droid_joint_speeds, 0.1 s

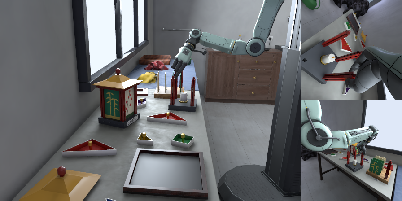R joints 27 6 98 39 -83 -100, 580 -109 175, 41 -17 -90, 39 92 0, 9, tips 19 36 148, 21 73 150, 8 54 76, -13 51 68. Torso joints 826. Base. Camera 943 1405 515, -13 -94 -30, -99 14 0

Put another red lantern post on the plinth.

[0.00, 0.00, 0.00, 0.00, 0.00, 0.00, 0.89, 0.000, -0.023, 0.000, -0.005, 0.023, 0.000, 0.000, 0.000, 0.000, 0.000, 0.000, 0.000, 0.000, 0.000, 0.000, 0.00]
